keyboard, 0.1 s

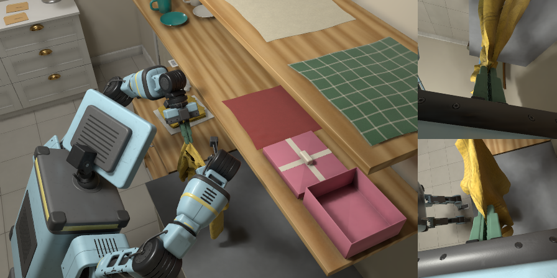R -24 1004 841, -23 82 53, 91 -1 41, 3. L -92 988 986, 23 82 -53, 92 0 40, 3. Base. Camera 1449, -2 71 71, 100 2 0

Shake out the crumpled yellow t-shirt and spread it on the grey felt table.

R> d7 f14 w2 x2 L> d7 f14 w3
